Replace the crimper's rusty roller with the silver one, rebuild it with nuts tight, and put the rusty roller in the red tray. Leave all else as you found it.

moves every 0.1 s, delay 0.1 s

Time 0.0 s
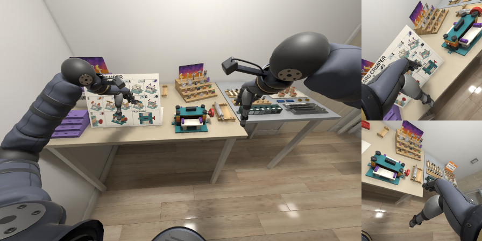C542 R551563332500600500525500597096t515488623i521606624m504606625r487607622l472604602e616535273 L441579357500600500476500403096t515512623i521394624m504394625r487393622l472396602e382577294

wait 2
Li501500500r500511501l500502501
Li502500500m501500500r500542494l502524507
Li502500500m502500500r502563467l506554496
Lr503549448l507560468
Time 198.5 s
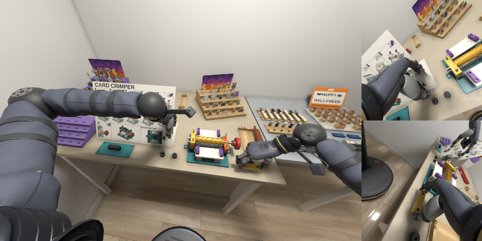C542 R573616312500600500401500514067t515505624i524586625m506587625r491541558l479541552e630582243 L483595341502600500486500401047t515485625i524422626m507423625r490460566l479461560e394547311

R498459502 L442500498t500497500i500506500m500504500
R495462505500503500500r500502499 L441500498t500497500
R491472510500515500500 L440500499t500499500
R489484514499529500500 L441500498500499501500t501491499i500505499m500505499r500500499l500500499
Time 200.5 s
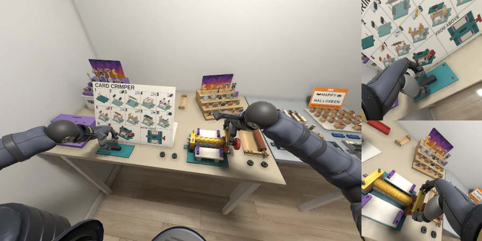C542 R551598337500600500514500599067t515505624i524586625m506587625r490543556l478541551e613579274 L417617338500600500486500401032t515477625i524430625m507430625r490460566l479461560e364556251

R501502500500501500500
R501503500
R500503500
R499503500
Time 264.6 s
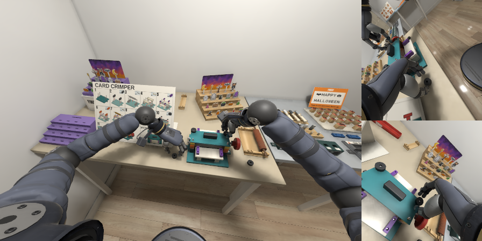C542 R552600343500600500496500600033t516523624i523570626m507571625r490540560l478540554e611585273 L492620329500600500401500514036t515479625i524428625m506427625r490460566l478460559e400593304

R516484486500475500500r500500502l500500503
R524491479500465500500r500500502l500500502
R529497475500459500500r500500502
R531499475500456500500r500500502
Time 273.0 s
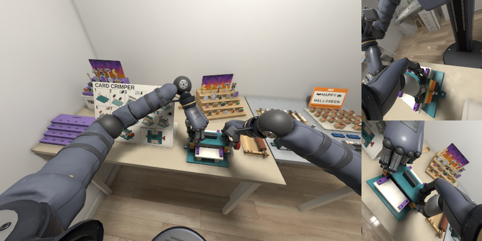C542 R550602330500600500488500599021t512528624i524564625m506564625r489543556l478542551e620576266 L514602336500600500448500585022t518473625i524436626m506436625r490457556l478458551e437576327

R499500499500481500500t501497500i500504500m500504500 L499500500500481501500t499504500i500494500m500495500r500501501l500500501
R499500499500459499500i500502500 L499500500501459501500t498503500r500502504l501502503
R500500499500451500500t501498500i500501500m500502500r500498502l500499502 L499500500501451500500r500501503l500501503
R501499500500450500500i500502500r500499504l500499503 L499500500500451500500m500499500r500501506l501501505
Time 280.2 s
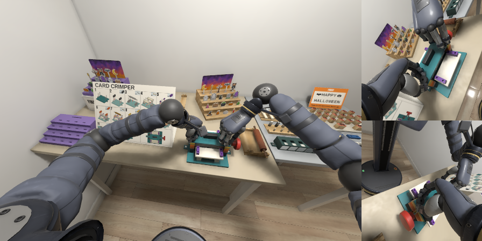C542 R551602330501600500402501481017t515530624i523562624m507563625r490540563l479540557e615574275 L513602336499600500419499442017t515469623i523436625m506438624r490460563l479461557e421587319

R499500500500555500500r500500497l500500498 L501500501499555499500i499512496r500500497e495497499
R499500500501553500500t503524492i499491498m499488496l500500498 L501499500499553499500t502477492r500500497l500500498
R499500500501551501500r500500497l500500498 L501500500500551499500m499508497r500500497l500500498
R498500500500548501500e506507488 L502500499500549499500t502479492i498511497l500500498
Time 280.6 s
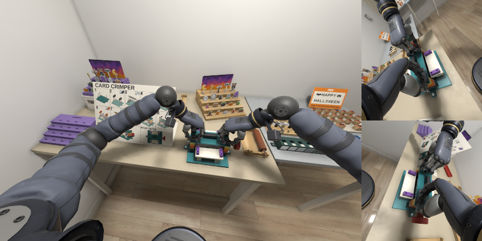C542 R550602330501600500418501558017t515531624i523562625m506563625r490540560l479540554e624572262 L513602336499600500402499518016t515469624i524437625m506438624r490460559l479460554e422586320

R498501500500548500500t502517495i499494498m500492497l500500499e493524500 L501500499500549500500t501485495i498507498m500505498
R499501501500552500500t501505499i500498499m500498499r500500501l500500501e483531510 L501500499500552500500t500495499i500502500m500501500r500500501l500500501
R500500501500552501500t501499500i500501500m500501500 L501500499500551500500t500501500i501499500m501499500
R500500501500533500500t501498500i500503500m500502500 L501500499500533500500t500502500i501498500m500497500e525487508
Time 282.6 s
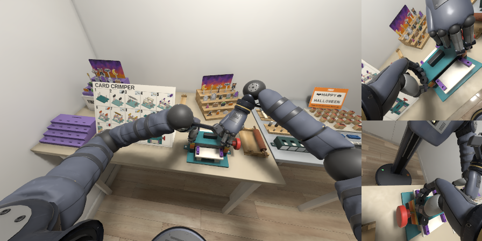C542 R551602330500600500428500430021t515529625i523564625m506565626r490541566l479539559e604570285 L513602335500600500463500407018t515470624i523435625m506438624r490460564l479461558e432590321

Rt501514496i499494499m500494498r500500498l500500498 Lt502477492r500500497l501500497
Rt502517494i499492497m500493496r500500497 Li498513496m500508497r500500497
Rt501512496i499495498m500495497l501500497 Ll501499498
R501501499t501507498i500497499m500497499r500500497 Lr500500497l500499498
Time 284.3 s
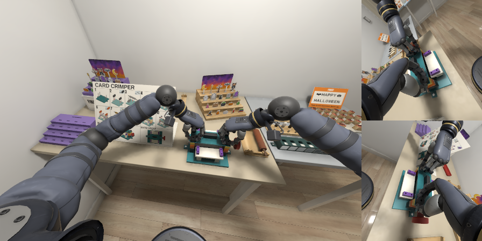C542 R550602330501600500419501559018t516530624i524562625m506564625r490542556l478542551e626569262 L513602336500600500402500520016t515469624i523436625m506439624r490457556l478458551e424586321

R499501501500550500500t500502500i500499500m500499500r500500501e489530505 L501500499500550500500t501492498i499505499m500503499
R499500501500554500500t501500500i499500500m500499500r500499500e478537516 L501501499500553500500t500501500i499500500m501500500e538484513
R500500501500542500500t501499500i499502500m500501500 L501500499500541500500t500501500i500498500m501498500e528480511
R500500501500520500500t501498500i500503500m500503500 L500500500500519500500t500502500i500497500m500496500
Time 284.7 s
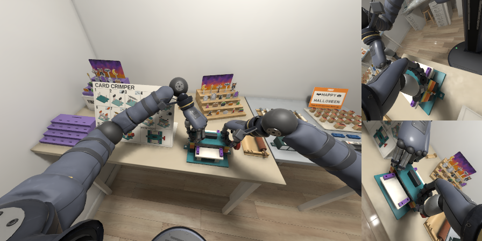C542 R550602330500600500480500598020t515528625i524563625m506565625r490542556l478542551e619580266 L514602336500600500442500582019t515472624i523436625m506439624r490457556l478458551e438580326

R499500500500491500500t501497500i500504500m500505500 L499500500500490500500t499503500i500496500m500495500
R499501499500464499500t501496499i500505500m500505500r500499502l500499502 L499500500501464500500
R500501498499451499500t500497499i500504500m500504500r500499506l501498505e515487485 L499500500501451500500i500499500m500497500r500500501
R501500499500449500500m500502500r500499505l500499504e511481492 L499500500500449500500t500501500i500499500m500497501r500503503l500501501e464512487
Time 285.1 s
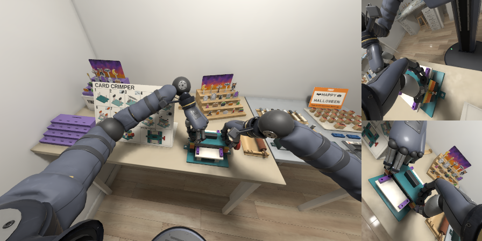C542 R550603330501600500456501590030t516525624i523568625m506570625r490541558l478541552e623578262 L514602336499600501423499564026t514474624i523431625m506434624r490457556l478458551e429582324

R502499500500450501500m500499500 L498500501500450499500t500501500m500497501r500502506l501502505
R502499500500450501500m500499500r500500502l500500502 L499500501500450499500r500501504l500501504e476508489
R500499500500449501500r500500502 L499500500500449500500r500500503l501502504e489514490
R500500501500447500500r500500502 L499500499500447500500t501501500m500499500r500499504l501501504
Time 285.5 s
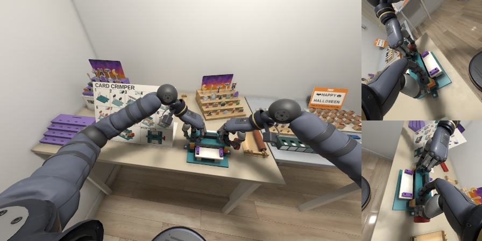C542 R551602330501600500406501535031t516523624i523570625m506570625r490540562l478540556e621575267 L513602336499600500400499493029t514475624i523431625m506431625r490460561l478460555e419587319

R501500501500445500500i500499500r500500503l501499503 L500500499500445500500t501500500i500501500m500501500r500500505l501501504
R501500500500443500500t499503500i500495500m500495500 L500500500500444500500t500496500i500505500m500505500
R501500500500442500500e466486537 L500499500500442500500
R501500500500456500500t500503500i500495500m500495500e476480527 L500499500500456500500t500496500i500504500m500504500
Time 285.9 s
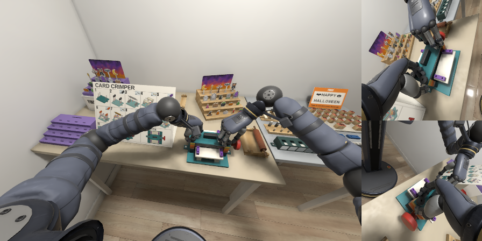C542 R551602330500600500411500454027t515525624i524567625m506567625r490540566l479539559e608573282 L513602336500600499438499421025t515473624i523434626m506434625r490460566l479461559e427589320

R501499500500480499500t500503501 L500499499501480500500t500499500m500501500
R500500500500511499500i500499500m500500501 L500500500500511501500t502489497i500505498m500504498r500500498l500499498
R500500500500540499500t500501500m500499500 L501501500500539501500t503479493i499510496m499508496r500500497l501500497
R500500499500554500500t501507498i499495499m500495498r500500499l500500499 L501501500500554501500t502479493i499510497m499509496l501500497
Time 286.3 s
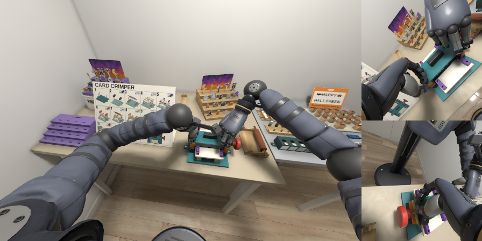C542 R551602330500600500417500444022t515528625i524564626m506565626r490540566l479539560e610571280 L513602336500600500448500415019t516471624i524436625m506437624r490460565l479461558e425589320

R500500499500557500500t502515495i499491497m500491496r500500497l500500497 L501500501500558500500t501478492i498511496m500509496r500500497l501500497
R500500500501556500500t500502500i500501500m500498499r500500501l500501500 L501500501499556499500i498511497r500500497
R500500501501554500500l500500501 L501500501499553499500t501478492i498512496m500510496l500500498e502499501
R500500501501552501500r500500502 L501500501500552499500r500499497l500500498
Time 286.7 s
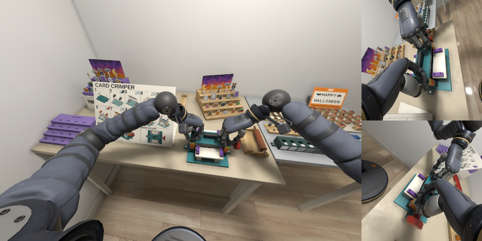C542 R551602330501600500403501524020t515529624i524563625m507565625r490540565l479539558e622572266 L513602336499600500402499482017t516470623i524437625m506438624r490460561l479461555e420586319

R499500500501550501500e511499483 L501500500500550499500l500499498
R499500500500548501500t500499500i500502500m499500499e499517494 L501500500500548500500t501480494i498511497m500509497l500500498
R499500501500550500500t501495500i500507500m499505500e487532505 L501500500500550500500t500491498i499505499m500504499l501500500
R499500501500554500500t502494500m500506500 L501500500500554500500t500501500i500499500m500499500r500501501l500501501
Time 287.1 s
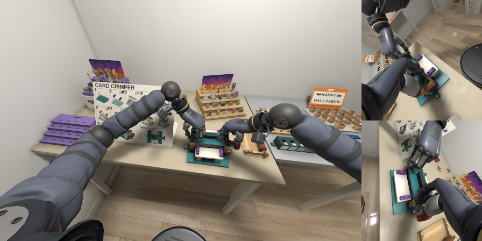C542 R550602330500600499445501584023t514528625i524565625m506565625r490540566l479539559e622578262 L513602336499600500416500554017t515470624i524437625m506438624r490459559l479460553e431584323

R499499501501542500500t501496500i500503500m500504500 L501500499500541500500t500501500i500498500m500498500e531485510
R500499501501519500500t500499500 L501500500500518500500t500502500i500497500m500497500l500500501
R500501500499490499500 L500500500500490500500t500502500i500496500m500496500r500500501e489496500
R501502499499464499500m500503501e510499486 L500500500500465500500
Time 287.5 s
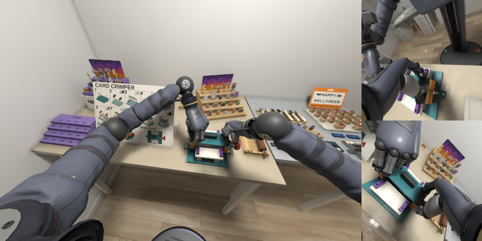C542 R550602330500600501487499599031t515523624i524570625m506568624r490540566l479539559e620580265 L514602336500600500447500585023t516473624i524434625m506435624r490460560l478461554e437580326

R500501499499451500500 L499500501501451500500i500499500
R500500499500448501500 L498500501500448500500t500501500m500499500r500500501l500500501e463511487
R500499500500448501500m500499500 L498500500500448500500t499502500i500499500m500498500r500500502l500500502
R501499500500447501500 L499500500500447500500m500498501e476510488
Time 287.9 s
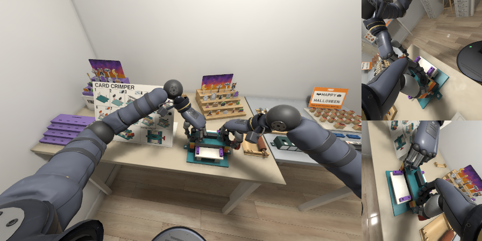C542 R550603330501600500425501566032t515524625i524570625m506571625r490540566l479539559e622579263 L513602336499600500404499529027t516475624i524432625m506432624r490460561l478461555e421583321

R501500500500446500500 L499500500500447499500r500500502l501500502e491520488
R501500500500445500500 L499500499500446499500i500499500r500500502
R501500500500444500500t500503500i500497500m500498500 L499500500500444500500t500498500i500502500m500502500r500500504l500500503e513510500
R501500500500443500500t500505500i500495500m500495500e469488536 L500500500500442500500t500496500i500504500m500505500r500500503l500500503
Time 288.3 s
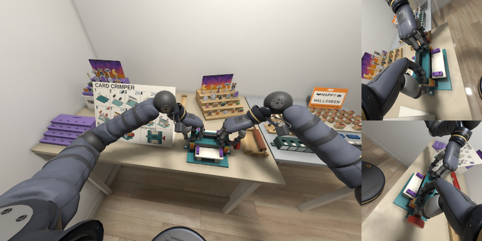C542 R551602330500600500400500491031t515524625i524570625m506570625r490540566l479539559e613578275 L513602336500600500413500451030t515476624i524431625m506431625r490460564l479461557e421589318

R500500501500443500500t500505500i500495500e470476535 L501500499500443500500m500505500
R500499501500461500500t500502500i500499500m500499500e481476523 L500499499500461500500t500496500i500504500m500504500
R501499500500485500500t500509498i500496499m500496499r500500499l500500499 L500499500500484501500t500499500i499500500m500501500
Rt501518495i499491498m500492497r500500497l501500498 L500500500t501492498i499503499m500503498r500500498l500500499
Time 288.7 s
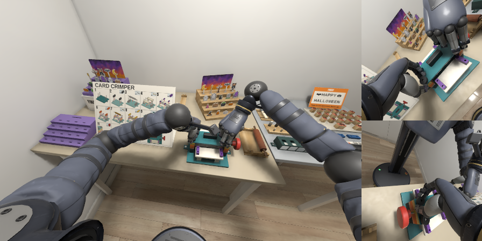C542 R551602330500600500428500431023t515528625i524565625m506566625r490540566l479539559e604570285 L513602335501600500462500407021t515472624i524436625m506436625r490460566l479461560e432591320

Rt502526491i498487496m500488495l501501497 Lt501484495i499507498m500507497r500500497l501500497
R500500500500502500500i498489496r500500497 L500500500500502501500r500500497
R499500500500520499500t502523492i499490497r500500497l501500497 L500500500500520500500t501489497i500504499m500503499r500500497l501499497
R499500499500543499500t502520493i499491497m499491496r500500497l500500498e529504474 L500500501500543500500t502487496i499506498m499504498r500500497
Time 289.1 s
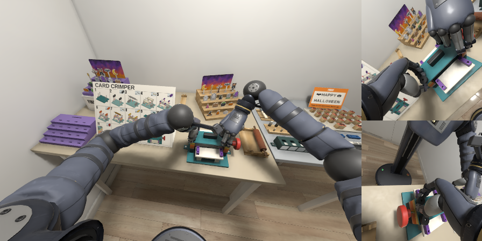C542 R551602330500600500425500434017t515531624i523562625m507564625r490540563l479540556e607571283 L513602335500600500458500409017t515470623i523437625m507439624r490460563l479461557e429591320

R499500499501555500500t502517494i499493498m499492497r500500497l500500498 L501500500500555500500t502484495i499507498m499505498r500500497l500500498
R499500500501557501500t501509497i499497499m500496499r500500497l500500498 L501500500500557500500t502482494i499509497m499506497r500500497l500500498
R499500501500555501500t502508498i499498500m500496499l500501498 L501500500499556499500t502479493i499511497m500508497l500500498
R499500501500553501500t502509498r499501497l500501498 L501500500499553499500r500499497l500499498e505497503
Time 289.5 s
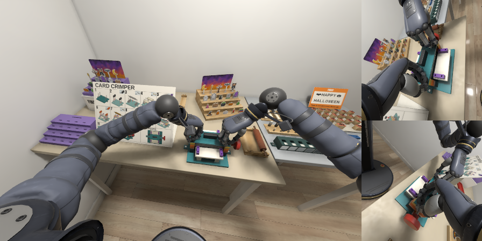C542 R551602330501600500400501509018t515530624i524562625m506564625r491540559l479540553e621573268 L513602336499600500406499467016t516469623i523436625m506439624r490460560l479460554e419587318

R499500501500551500500t501511497i499496499m499495498 L501500500500551499500t502478492i498512496m500509497l500499498
R499500501500549500500l500501499e509498487 L501500499500549500500i498513496
R499500501500548501500t501509498m500496499r500501499e498517496 L501500499500549500500t501483494i499510497m500507497
R499500501500552500500t501504499i500499500m500499500r500501500e483539508 L501500499500552500500t500493498i500504499m500503499
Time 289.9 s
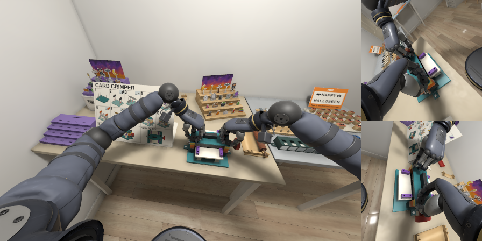C542 R550602330501600500434501575018t515530624i524562625m506564625r490541557l478541552e624574261 L513602336499600500409499541016t515469623i523437625m506440624r490459557l479459552e429585322

R500500502500554500500t501499500i500501500m500501500r500500501l500499501e474537518 L501500499500554500500t500501500i500499500m500499500r500500501l500500501e538480514
R500500502501537500500t501498500i500503500m500502500 L500500499500536500500t500501500i500497500m500498500
R500500501500512500500t501497500i500504500m500504500r500499500 L499500500500511500500t500502500i500496500m500496500e506492503
R499500499499483499500t500497500i500505500m500505500 L499500500500482500500t500503500i500496500m500496500
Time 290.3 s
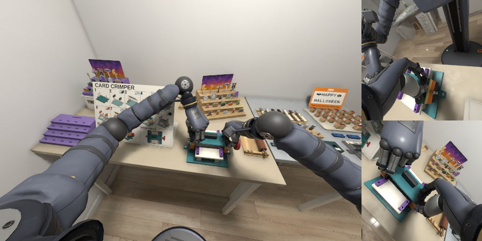C542 R550602330499600501488499599023t515527624i524564625m506565625r490541558l478540552e617584266 L514602335500600500449500586020t515472624i524435625m506438624r490459558l478459553e438580326

R500501499499459499500t500497500i500505500m500506500r500500502l501499502 L499500500501459500500i500498500m500497500
R500501499500449500500m500505500r500500502l501499504e514488487 L499500501501449500500
R501500499500448501500m500501500r500500506l500499503e511481496 L499500501500447500500t500501500i500499500m500497500r500500502l500500502e464511487
R502499500500448500500l500500502 L499500500500448499500t500501500m500497501r500501504
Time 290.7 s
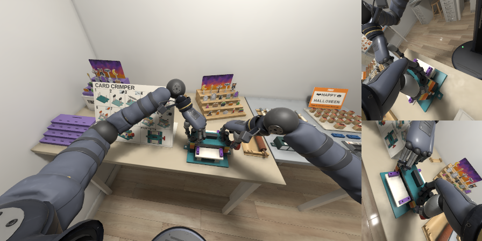C542 R550603330501600500435501576031t515524624i524570625m506571625r490541560l479539555e623578262 L513602336499600500409499542026t515474624i524432625m506434624r490459558l478459553e424583322

R502499501500447500500r500499503l500500502 L499500499500448499500m500497501l501502503e481512488
R500499500500446501500m500499500r500500502 L499500500500446500500t500501501m500498501r500502503l501502503e492516490
R500500500500445501500r500500502l501500502 L499500500500445500500r500500502l500501504
R501500500500443500500t500505500i500496500m500496500r500500502l501500503 L500500500500444500500t500496500i500504500m500505500r499499504
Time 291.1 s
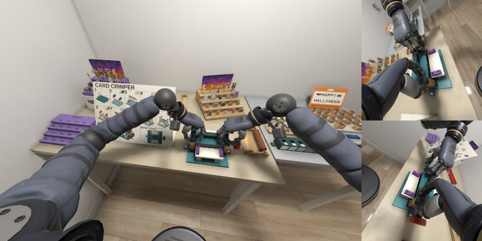C542 R551602330500600500400500506031t515524624i524570625m506570625r490540564l478539557e616577272 L513603336499600500407499464030t515476624i524431625m506431625r491461563l479461557e419588318

R501500500500442500500 L500499500500442500500t500494500m500505500l500500502
R501500501500447500500t500505500i500496500m500496500l500500501e468484534 L500499500500446500500m500505500
R501500501500468499500t499500500i500501500m500501500 L500499499501468500500t500499500i500499500m500501500
R500499500500495499500t500507498i499497499m500497499r500500499l500500499 L500500500501495501500t501492498i500502500m500502499r500500499l500500499
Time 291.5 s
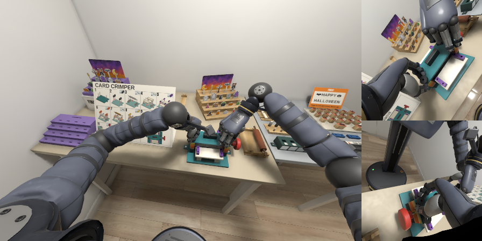C542 R551602330499600500426500433023t515529625i524566625m506566625r490540566l479539560e604572284 L513602335501600500460500409021t515472625i524434625m506436625r490460566l478461559e431590320

R499500499500526499500t501517495i499492498m500492498r500500497l501500497 L500501500500525501500t502483494i499507498m500506497r500500497l501500497
R500500499500549499500t503525491i499488497m500488496 L500501500499548501500t502477492i499510497m500509496
R500500499500557500500t503521493m500492497r500500497l501500497e536507463 L501500501499557501500t502477492i499510497r500500497l501499497
R499500499500557501500t504523491i498490497m500491496r500500497l501500497 L501499501500557500500t501477492i498512497m500510496r500500497
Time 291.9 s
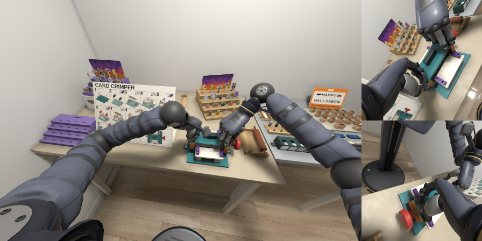C542 R551602330501600500404501473017t514532624i524564625m506564624r490540563l479539557e614575275 L513603335499600499424499435017t516469624i524436625m506438624r490460563l479461557e421588319

R499500499500555501500r500500497 L501499501500555499500i498511497l501499498
R499500500501553500500t504524491i498489496m499490496r500500497l500500498 L501500501499553499500r500500497l500500498e508498504
R498500500501551500500r500501497l500500498 L501500500499551499500t501479493i498510497m499508497l500500498
R498500500501550501500e505508488 L502500500500550499500t501482494i499508498m499507498r500499497l500500498
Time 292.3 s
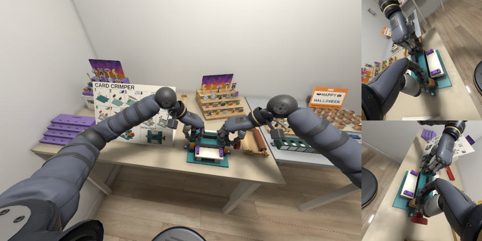C542 R551602330501600500414501551017t514532624i524563625m506563624r490540559l479539554e624575263 L513602336499600500401499511017t515469624i524436625m506438624r490460560l479460554e423586320

R498500501500550500500t503514495i499494498m500495498r500500499e490528500 L502500500500551499500t501489497i499505499m500504499r500500499
R499500501500553500500t500503499i500499500m501499500r500499501l500500501e480531512 L501500500500553500500t500498500i500501500m501500500r500500501l500500501
R499500502501549500500t500499500i500502500m501502500 L501500499500549500500t500501500i500499500m501499500e537484512
R499500501501529500500t500498500i500503500m500503500r500500501 L501500499500528500500t500502500i500498500m500497500
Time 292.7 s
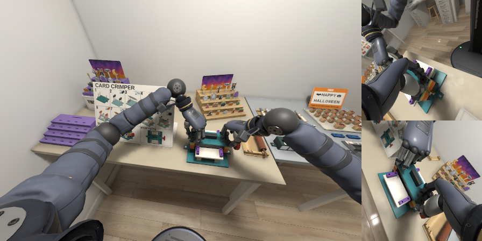C542 R550602330500600500474500596019t513530624i524563625m506563624r491540559l479539553e618584265 L514602336500600500437500577019t516471625i524435625m506438625r490460559l478460553e437581325

R499500500500503500500t501498500i500505500m500504500 L500500500500502501500t500502500i500496500m500496500e500494502
R499501499499474499500i500503500 L499500500500474501500t499502500i500496500m500496500e476500497
R500500500499455499500 L499500500500455500500t499502500i500498500
R501499500500447500500t501499500m500502500 L498501500500447500500m500498500r500500501l501500501e461514486
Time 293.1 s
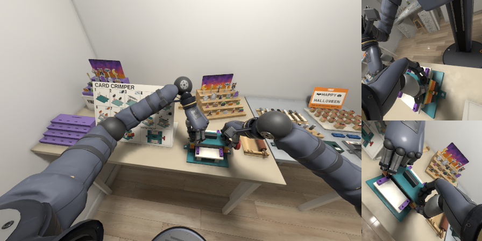C542 R550602330501600499464501593025t514527624i524568624m506567624r491540559l479539554e620583263 L514602336499600500428500570026t516474625i524431625m506434625r490460560l478460554e430581324

R501499499500446501500t501497500i500501500r500500502l500500502 L498500501500446500500t500502500m500498500r500500502l501501502
R502500500500445501500 L499500500501446500500t500502500i500499500r500501503l500501504
R501500500500444501500i500501501m500501501 L500500500500445500500r500500502e487517488
R501499500500444501500i500501501r500500502l500500502 L499500500500444499500m500499501r500500502e502521491
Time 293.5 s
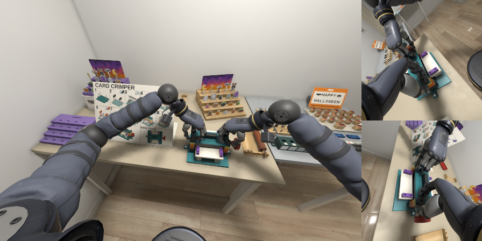C542 R551603330501600500407501537029t515524624i524568624m506568624r491540561l479539556e618581267 L513603336499600500400499496029t515476625i524431625m506431625r490460563l478461557e419587319

R501500500500443500500r499501505l500500504 L499500500500443500500t500498500i500501500r500499503l501500502
R501500501500442500500t500504500i500495500m500496500e469488537 L499500499500442500500t500494500i500505500m500504500
R500500501500442500500e472472536 L500500499500442500500m500505500r500500502
R500499500500457500500i500495500m500495500e482469525 L500499500500456500500t500498500i500502500m500502500
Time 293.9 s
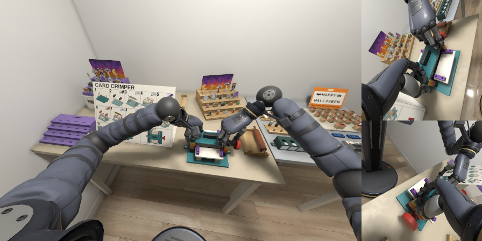C542 R551603330500600500412500453026t515526624i524567625m506567625r490540566l478539559e606575282 L513602335500600499438500421024t515472625i524433625m506433625r490460566l479461559e427591319

R501499500500481500500t500503500 L500499500500479501500t500493498i499503499m500502499r500500499l500500499
Ri499498500m500499500 Lt502483495i499507498m499506498r500500497l500500498
Rt501512497i499494498m500495498r500500498l501500498 L500500500500500501500t502478492i499510497m499509496l501500497
Rt502521493i498490496m500491496r500500497 L500500501t502483495i499508498m500506498r500500497
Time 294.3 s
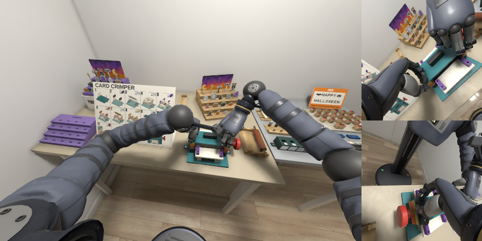C542 R551602330500600500428499431020t515528624i524563625m506564625r490541566l478539560e604571285 L513602335500600500464500407018t514470624i524436625m506437624r490460564l479461558e432591320

R500500500501515499500t502523492i498489496m500489495r500500497l501500497e514493491 L500500501500516501500t503480493i498509497m500507497r500500497l501499497
R499500499501539499500t502523492i498489496m500489495r500500497 L501500502500540501500t503478492i498510497m500508497r500500497
R499500499500554500500r500500497l501500497 L501500501500554500500t503477492r500500497l500500498
R499500500500557501500m499489496r500500497 L501500501499557499500i499511497r500500497l500500498
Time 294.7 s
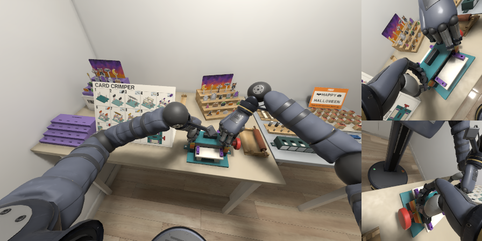C542 R551602330501600500407501462017t515530624i523561624m506563624r490540562l479539556e614571276 L513602336499600500431499427017t515469624i523436625m506438624r490460560l479460555e422589319

R499500501500555501500t503521493i499491498m499490497r500500497l500500498 L502500501499556499500t502478492l500500498e489496498
R500500501500552501500t502520494i499492498r500501497l500500498 L502500500500552499500t502480493i499510497m500506498r500499498l500499498
R500500501500550501500t502518494m500491497l500501498 L502500500500550499500t502482494i499508497m500505498
R499500501500549500500t501514496i499494498m500494497r500501498l500501498 L502500500500549500500t501484495m500504499l500499499
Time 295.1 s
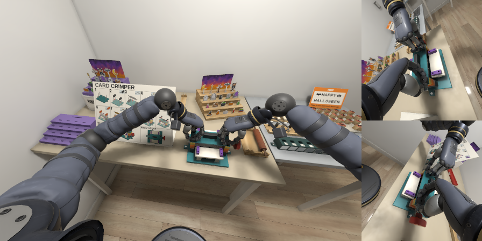C542 R551602330501600500409501542017t515531624i524561625m506563625r490541559l479539553e625570263 L513602336499600500400499500017t515469624i524436625m506438624r491460558l479460552e422587320

R499500501500547500500t501509497i499496499m500496498e503505493 L501500499500548500500t501486496i499506498m500503499r499499499
R499501501500549500500t500505499i500498499m500498499e490527504 L501500499500550500500t500493498i499503499m500501499
R500501501500554500500t501500500i500501500m500499500r500500501l500499501e479536515 L501500498500553500500t500500499i500500501m500500499r500501500
R501500501501544500500t501499500i500502500m500501500 L501500498500543500500t500501500i500499500m500499500r501501501e530482511
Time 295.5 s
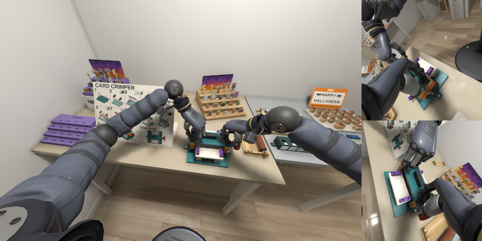C542 R550603330500600499461501592018t514529624i524561625m506564625r490541557l478540552e621579264 L514603336500600500427500568018t515470624i524436625m506437624r490459557l479459552e435583324

R501500501501522500500t501498500i500503500m500503500 L500500499500521500500t500502500i500497500m500497500
R500500500499494500500t501497500i500504500m500504500 L499500500500493501500t500503500i500496500m500495501
R499501499499467499500t501496500i500506500m500506500r500500502l501500502 L499500500500467501500
R500501499500452499500t500497500m500506500r500499504l500500503e514490485 L498500501500452501500t500502500m500498500
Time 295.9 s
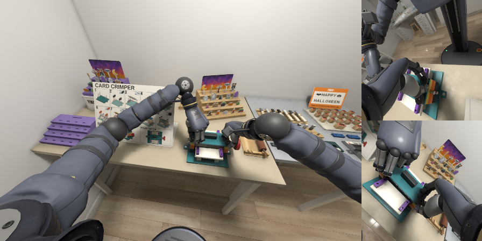C542 R550603330500600500476500597025t515526624i524565625m506566625r490541558l478539553e621580264 L514603336500600500438500578026t515474624i524432625m506434624r491460558l479459552e434581325

R501500499500449500500i500503500m500503500r500499504l500500503e512482491 L498500501500449500500t500502500i500499500m500498500r499500503l500502502
R501499499500450501500i500502500r500499504 L499500500500450500500r499501504l500502505e468508488
R501500500500450501500m500499500r500501503l501500502 L499500500500450500500i500499500m500498501e476510488
R501500500500449500500r500500502 L499500500500450500500r500499504e488516489
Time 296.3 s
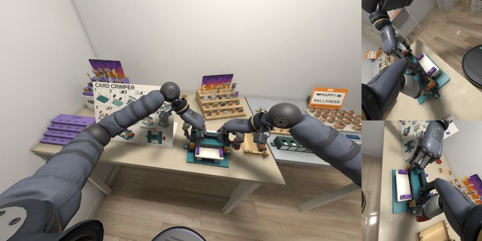C542 R550603330501600500416500554032t515524624i524569625m506571625r490540564l478539556e623575264 L513602336499600500401499514029t515476624i524431625m506431625r490460561l478461555e420585320

R501500500500447500500r500500502l500500502 L499500500500448500500r500499504l501500502
R500500500500445500500l500500502 L500500499500445500500
R500499501500443500500t500505500i500497500m500496500 L500500500500443500500t500496500i500505500m500505500r500500502l500500503e521507504
R501500501500442500500e465486538 L500500500500442500500
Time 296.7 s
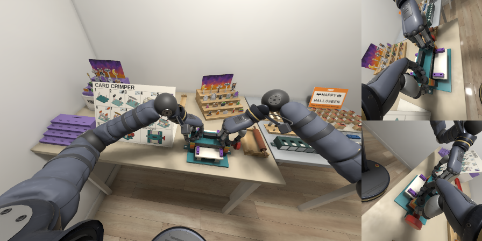C542 R551602330500600500403500476031t515524624i524570625m506570625r490540566l479539559e612574278 L513602336500600499421499438030t515476624i524431625m506431625r490460565l479461558e423589319

R501500500500454500500i500497500m500496500e474481528 L500500500501454500500i500505500m500505500r500500501
R501500500500478499500t500503500i500497500m500496500 L500499500501477501500t500497500
R500500500500508499500i500497500 L500500500500507501500t501493499i499503499m500502499r500500499l501500499
R500500500500537499500t500504499i499500500m500499500 L500501500499537501500t501487497i499506498m500505498r500500497l501500497
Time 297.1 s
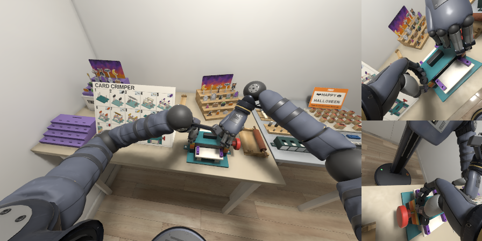C542 R551603330500600500427500432022t515528624i524565625m506565625r490540566l479539559e606570283 L513602336500600500461500408021t515472624i524436625m506437625r490460566l478461560e430590320

R500500499500553499500t501511497i499497499m500496498r500500497l500500498 L500501500500553501500t501489497
R499500499500557500500t503518494i499494498m500493497l501500497 L500500500500557500500t500488496i499507498m499505498r500500497l501500497
R499500499500556501500t504523491i499491497m499489495r500500497 L500500501499556499500t500484495i499509497m499507497r500500497
R498500499501554501500t504522492r500500497l501501497 L501500501499554499500t500482494i498510497m500508497r500500497l501500498
